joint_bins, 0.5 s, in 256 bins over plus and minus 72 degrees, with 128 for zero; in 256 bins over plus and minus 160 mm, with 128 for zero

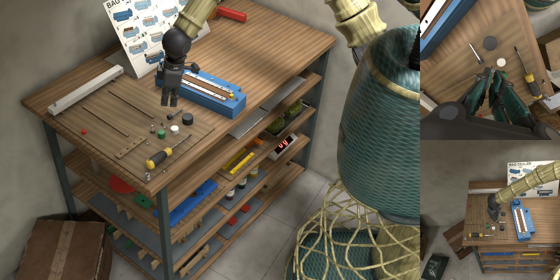R joints 143 26 22 114 -58 -43 47, 711 -223 129, 14 -4 -99, -1 100 -4, 8. Torso joints 578. Base. Camera 601 1130 1276, -1 -71 -70, -100 1 0

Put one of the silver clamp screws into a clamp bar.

131 138 129 137 128 95 61 1 128 128 128 128
